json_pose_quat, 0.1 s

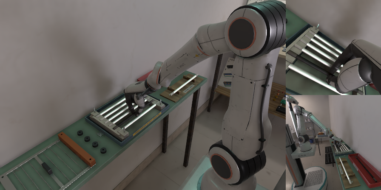R 546 -115 900, 3 -1 -100, 100 -8 3, 0, tips 22 54 176, 24 81 178, 9 62 94, -14 58 83, -30 58 75. Base. Camera 2 470 1570, 53 -62 -58, -77 -64 -2
{"arm": {"position": [0.546, -0.115, 0.900], "rotation": [0.012, 0.736, 0.676, 0.009], "gripper": 0.000, "thumb": [0.022, 0.054, 0.176], "index": [0.024, 0.081, 0.178], "middle": [0.009, 0.062, 0.094], "ring": [-0.014, 0.058, 0.083], "little": [-0.030, 0.058, 0.075]}, "base": [0.000, 0.000, 0.000]}

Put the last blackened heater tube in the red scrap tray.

{"arm": {"position": [0.546, -0.115, 0.905], "rotation": [0.013, 0.736, 0.677, 0.010], "thumb": [0.024, 0.072, 0.170], "index": [0.027, 0.059, 0.170], "middle": [0.009, 0.062, 0.091], "ring": [-0.014, 0.059, 0.081], "little": [-0.030, 0.059, 0.073]}}
